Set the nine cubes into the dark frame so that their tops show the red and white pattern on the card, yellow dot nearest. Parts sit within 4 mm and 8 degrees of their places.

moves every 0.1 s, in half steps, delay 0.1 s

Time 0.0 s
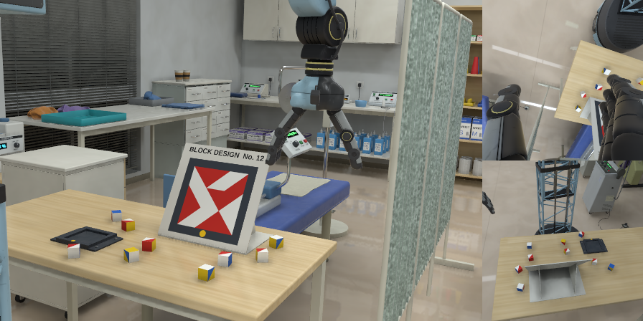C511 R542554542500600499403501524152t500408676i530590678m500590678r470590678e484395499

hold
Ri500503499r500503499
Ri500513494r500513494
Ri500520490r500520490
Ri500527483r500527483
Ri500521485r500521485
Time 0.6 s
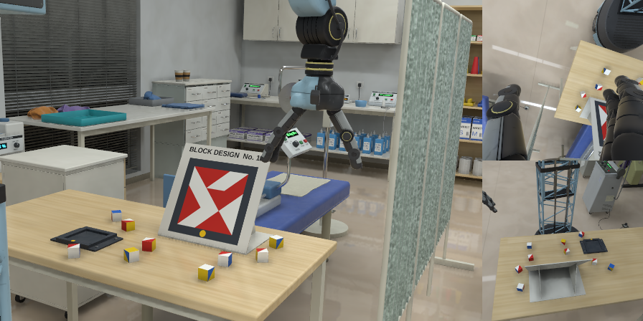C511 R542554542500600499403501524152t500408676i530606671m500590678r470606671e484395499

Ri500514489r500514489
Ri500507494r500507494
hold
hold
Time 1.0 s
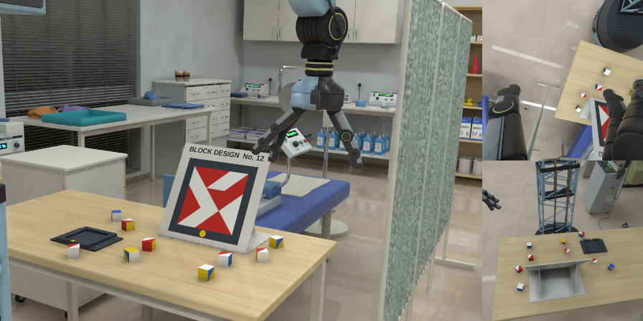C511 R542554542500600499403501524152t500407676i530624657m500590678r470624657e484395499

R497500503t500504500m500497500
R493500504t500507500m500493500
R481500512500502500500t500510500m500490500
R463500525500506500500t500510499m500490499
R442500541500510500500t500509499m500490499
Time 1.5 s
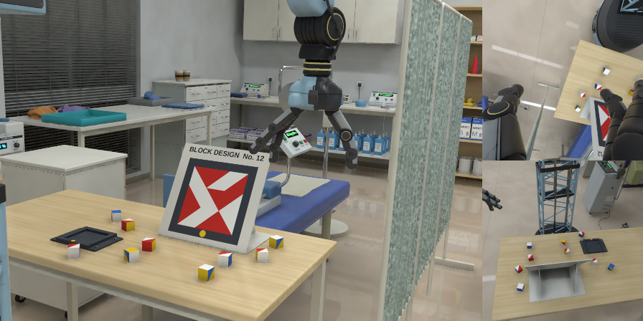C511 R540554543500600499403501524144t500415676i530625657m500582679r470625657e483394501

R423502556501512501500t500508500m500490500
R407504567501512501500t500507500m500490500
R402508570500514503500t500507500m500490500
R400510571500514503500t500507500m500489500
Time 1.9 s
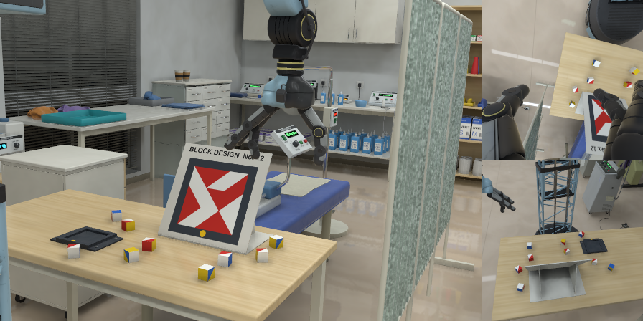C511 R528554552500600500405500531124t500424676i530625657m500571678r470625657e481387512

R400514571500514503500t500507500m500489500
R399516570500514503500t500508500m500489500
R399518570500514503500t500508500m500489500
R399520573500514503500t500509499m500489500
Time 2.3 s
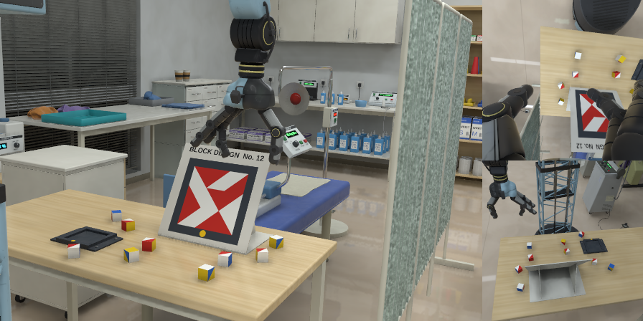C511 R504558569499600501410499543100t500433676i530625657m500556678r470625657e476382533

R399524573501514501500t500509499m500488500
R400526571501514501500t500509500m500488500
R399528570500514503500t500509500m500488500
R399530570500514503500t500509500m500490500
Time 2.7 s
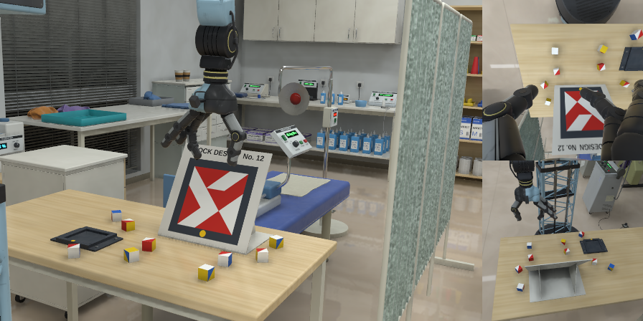C511 R482563584498600502415497552076t500442676i530625657m500542678r470625657e468382556

R400534571501514501500t500510500m500495500
R400536571501514501500t500511500m500497500
R402538570500514503500t500512500
R407538564499514501500t500512500
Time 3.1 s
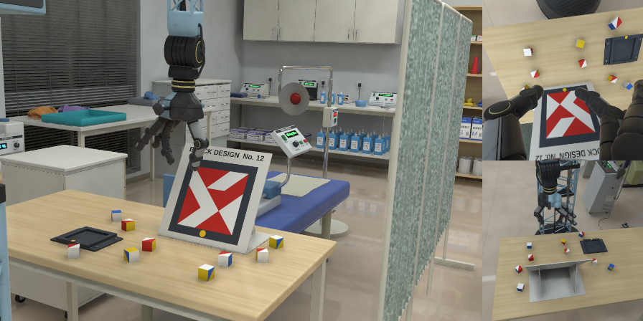C511 R461570600497600503421496562057t500453676i530625657m500533678r470625657e456387580

R418536558500512500500t500502500i500499501m500494499r500499501
R436528544501508501500t500508498i500494505m500483496r500494505
R459518530501504501500t500502500i500501500m500501500r500501500
R479510513t500504500i500501499m500501500r500501499
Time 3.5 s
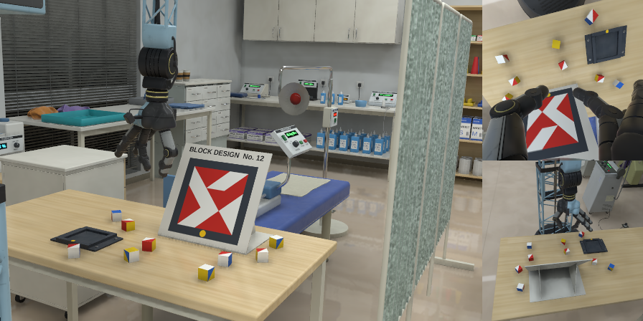C511 R443577612496600503427495568041t500462676i530623658m500526677r470623658e443394597

R492504506500502500500t500501501m500509502
Ri500501499r500501499
hold
hold
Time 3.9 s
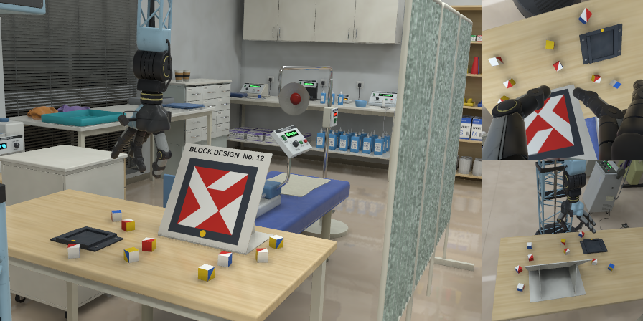C511 R440579614496600503428495570042t500465676i530624657m500531678r470624657e441395600

hold
hold
hold
hold
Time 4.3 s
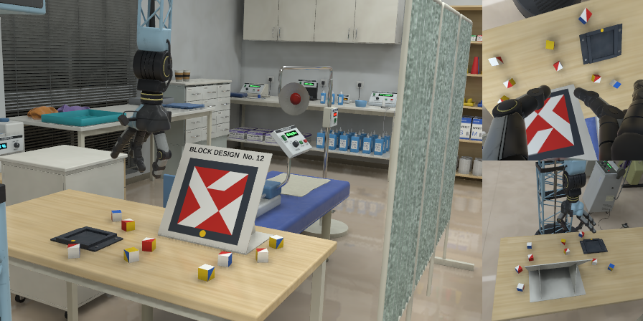C511 R440579614496600503428495570043t500465676i530624657m500532678r470624657e441395600

R500498500e498498496
Re498498493
Re498500490
Re498500487
Re497502486
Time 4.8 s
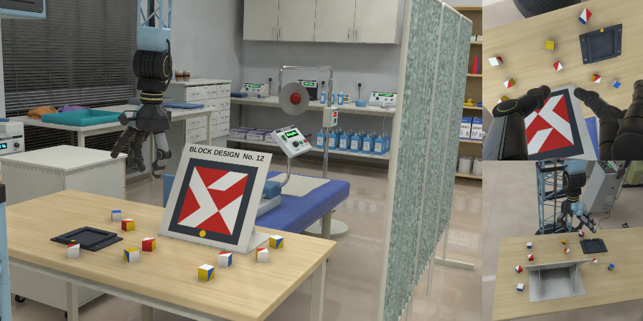C511 R440579614496600503428495570043t500465676i530624657m500532678r470624657e441395599

R500498500e497500483
Re497502480
Re495502479
Re496502477
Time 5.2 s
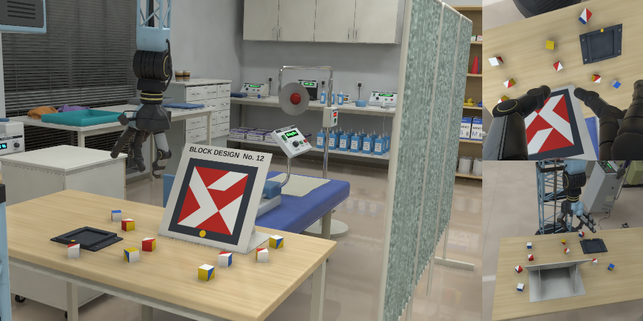C511 R440579614496600504428495570043t500465676i530624657m500532678r470624657e440395596

Re496502477
Re495504479
Re494504478
Re494506475
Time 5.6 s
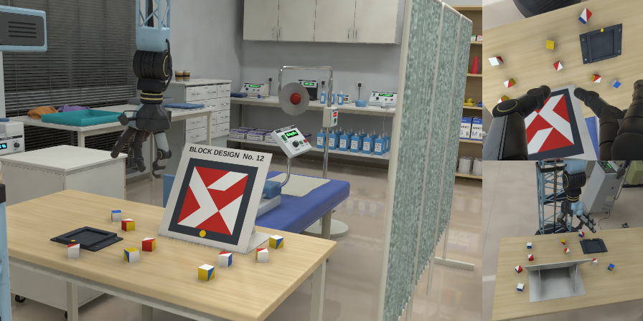C511 R440578614496600504428495570043t500465676i530624657m500532678r470624657e438396591

R500500500e495506473
Re496506477
Re497506480
R500502500e497506486
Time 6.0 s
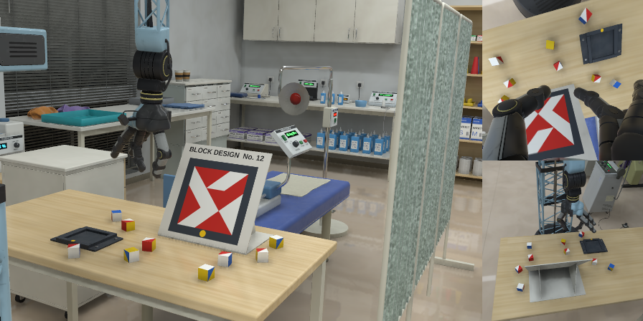C511 R440578614496600504428495570043t500465676i530624657m500532678r470624657e437397586

Re497506489
hold
hold
hold
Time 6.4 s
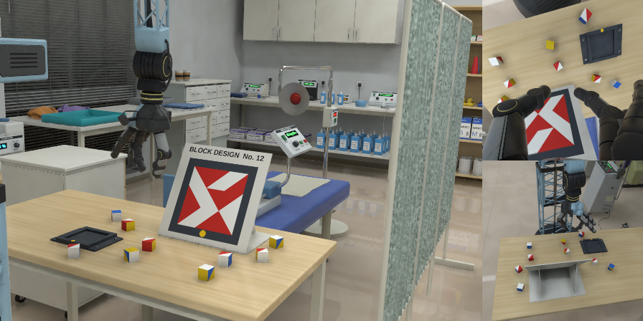C511 R440579614496600503428495570043t500465676i530624657m500532678r470624657e436398584

hold
hold
hold
R501500496
R505500489501504501500
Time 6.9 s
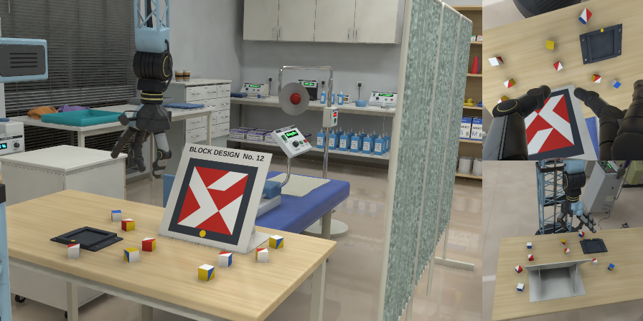C511 R440579614496600503428495570043t500465676i530624657m500532678r470624657e436398584

R516500471504512504500
R528500452507518507500
R539500441509524508500
R543500439507526510500e571506410
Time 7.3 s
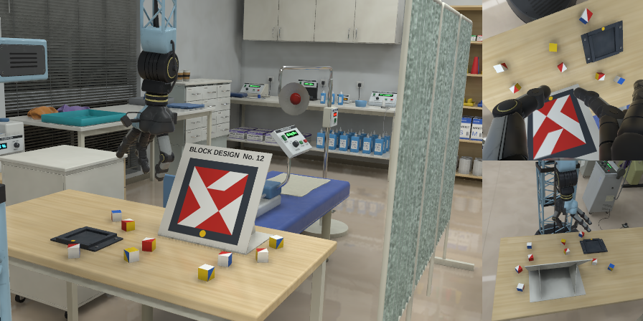C511 R444579607494600507436490576043t500465676i530624657m500532678r470624657e443398577

R545502441507526510500e569510403
R548504443506526511500e570514399
R553506446507526512500e567520396
R559508449507526512500e562522396
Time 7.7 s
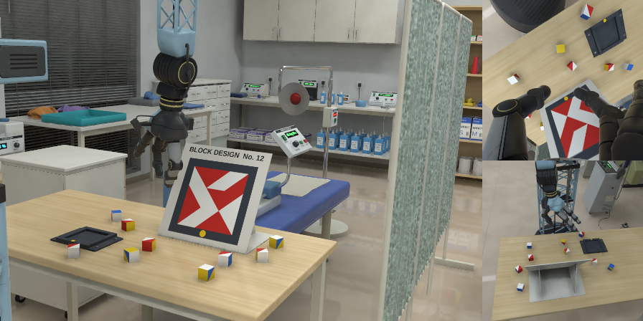C511 R454579594488598514453483587043t500465676i530624657m500532678r470624657e457399558

R566510450507528512500e557528395
R580514449508534515500e556534396
R595520452508538518500e555544398
R606526463506540522500e555560401
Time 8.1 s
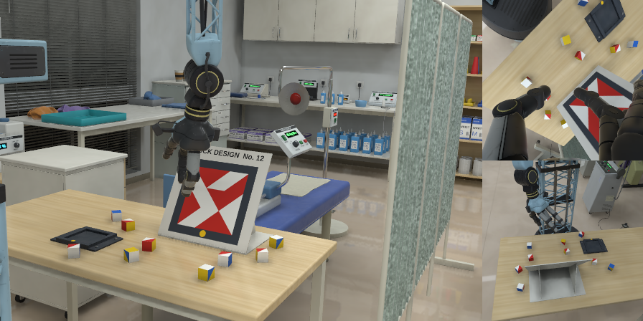C511 R470582584483596522476474594043t500465676i530624657m500532678r470624657e469405536

R615530476506542525500e551572416
R619536496506542525500
R618542515504542525500
R613548532502542527500
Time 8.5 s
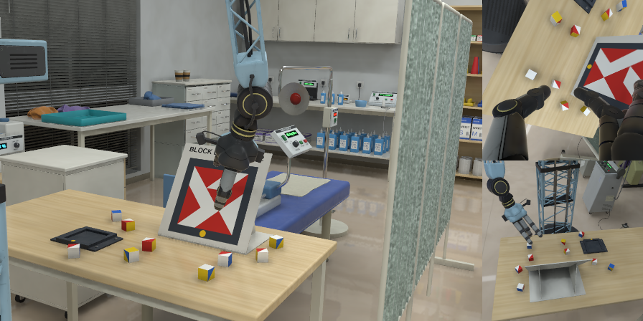C511 R494588581473591532511470595043t500465676i530624657m500532678r470624657e480419520

R608552549502542527500
R598556562502540527500
R589558572499536527500
R572558578499532524500
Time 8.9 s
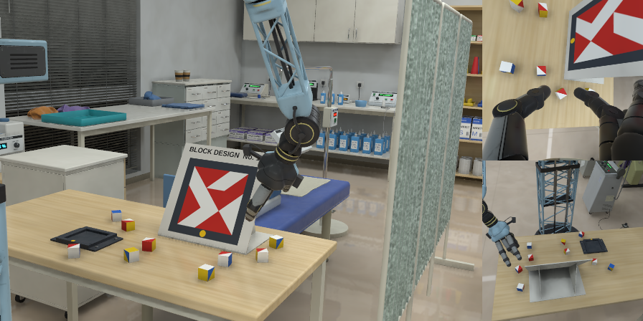C511 R517599592466584542544476586043t500465676i530624657m500532678r470624657e488442524

R561556579498530523500
R551554575499528521500
R541554574499524518500
R532556571498522517500
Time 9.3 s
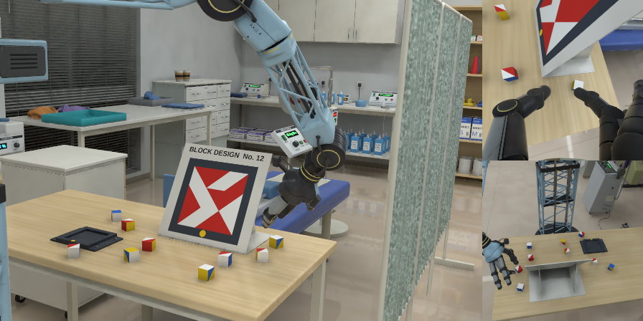C511 R528609606460579547563486576043t500465676i530624657m500532678r470624657e489468536

R523550560499518516500
R514542543500514511500
R508526527500510506500
R502512513
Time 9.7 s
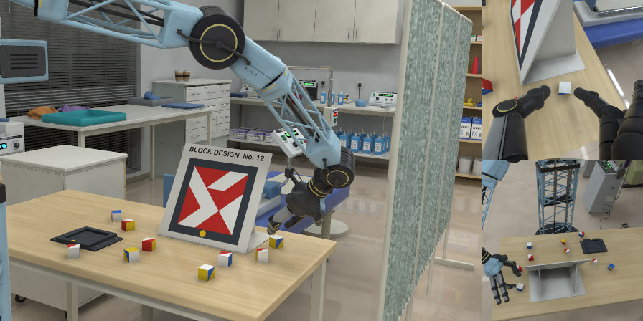C511 R534620619457574551574496567043t500465676i530624657m500532678r470624657e485492544

R502504504
R500502500
hold
hold
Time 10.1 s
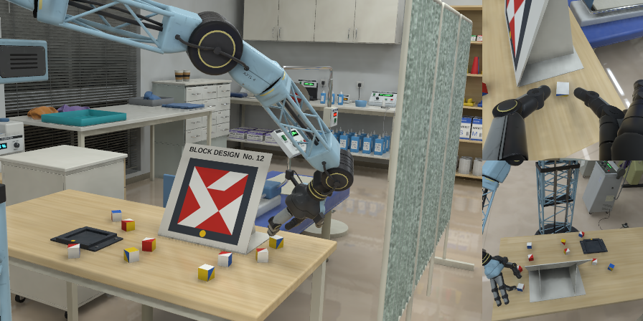C511 R534621620458574552575496566043t500465676i530624657m500532678r470624657e484495545

hold
R499500501
R497502506500502500500
R496506507499504501500
R495510506499504501500
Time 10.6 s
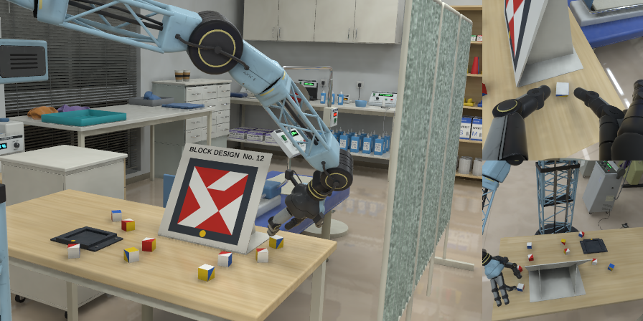C511 R534621621458574552575496566043t500465676i530624657m500532678r470624657e484495545

R495518506499504499500
R496526507t500502500m500498500
R497530506500502500500i500499501m500497499r500499501
R499530501t500503499i500495504m500496499r500495504
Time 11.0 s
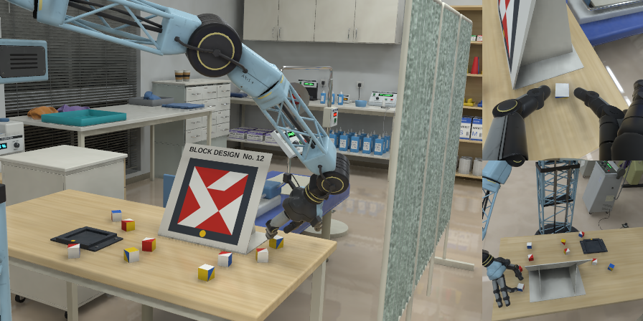C511 R533625622459575553577497564043t500466676i530624657m500532678r470624657e483498546

R499524499t500503500i500501500m500498500r500501500
R500516500i500501500m500498500r500501500
R500510500t500502500i500497503m500498500r500497503
R500508500t500502500i500500499m500499501r500500499
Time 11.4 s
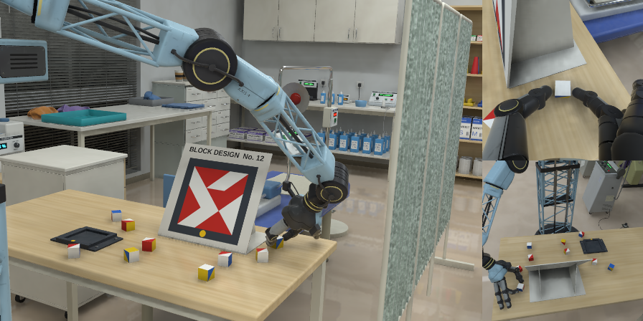C511 R533630622459574553577497564036t500469676i530624657m500528677r470624657e481505546

Rt500505500m500496501
hold
Rt500505500m500495500
Rt500505500m500494500
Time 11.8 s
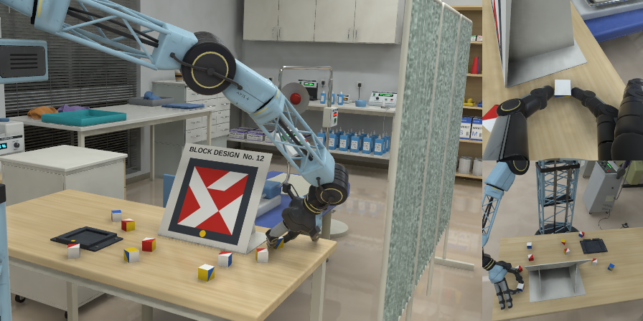C511 R533631622459575553577497564029t500472676i530619662m500525678r470619662e481506546

R500498500t500501500m500497499
R500494500t500502499i500503498m500496498r500503498
R499486499i500501499r500501499
R498466496
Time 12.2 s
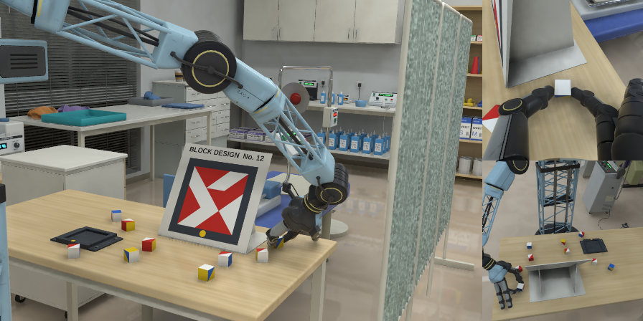C511 R533631622459575553577497564027t500473676i530620661m500524678r470620661e481505546

R497446489i500498501r500498501
R492436471i500496503r500496503
R483438448i500494504r500494504
R472454422
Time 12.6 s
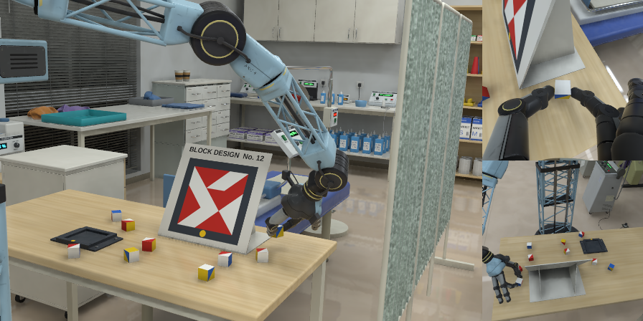C511 R532620618460575553577496563027t500474676i530617663m500524678r470617663e486490543

R459474404
R446490394e516432430
R434496395
R422498405
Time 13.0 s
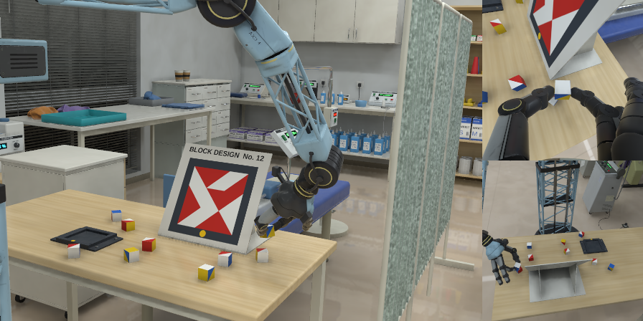C511 R522615597460575553578496563027t500474676i530613665m500524678r470613665e490471529

R412498415
R402498430
R392500443
R387500460
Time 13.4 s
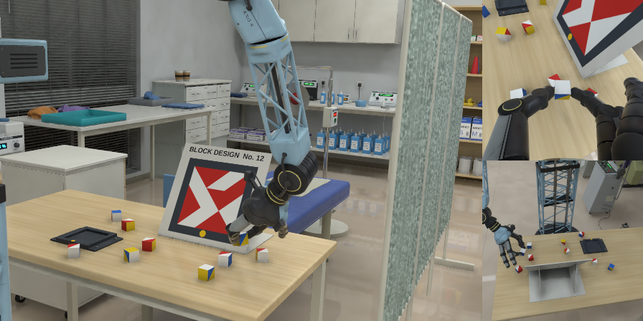C511 R503615580460575554578496563027t500474676i530613665m500524678r470613665e491460513

R380498476
R378496493
R374498505
R379502518e499508480
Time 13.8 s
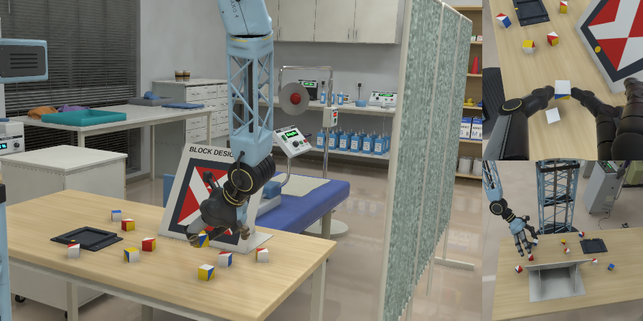C511 R477614576460575553577496563027t500474676i530613665m500524678r470613665e491455502

R388508526501498501500e501522484
R409518527
R434528523
R462534514
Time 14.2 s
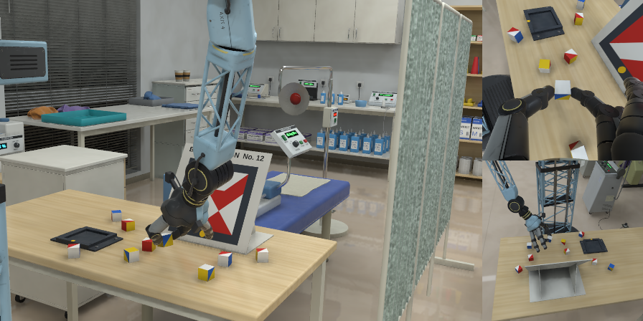C511 R457617580460574554577496564027t500474676i530613665m500524678r470613665e491459498

R482536508
R494526503
R499514501
R500504500
